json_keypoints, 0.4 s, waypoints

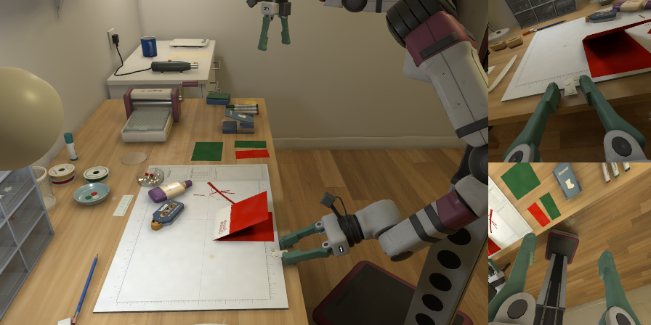R 541 29 323, 0 0 -100, 0 -100 0, 100. L 137 450 18, 64 68 -36, 73 -69 0, 33. Camera -207 948 585, 60 -62 -51, -72 -69 0
{"right": {"points": [541.1, 28.8, 443.0, 541.1, 88.8, 323.0, 541.2, -31.2, 323.0]}, "left": {"points": [59.6, 368.7, 60.8, 155.8, 431.7, 17.5, 117.4, 468.1, 17.5]}}

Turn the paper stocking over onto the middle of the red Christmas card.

{"right": {"points": [541.7, 29.5, 442.8, 541.7, 89.5, 322.8, 541.7, -30.5, 322.8]}, "left": {"points": [60.0, 369.7, 60.9, 151.0, 437.6, 17.4, 122.7, 464.4, 17.4]}}
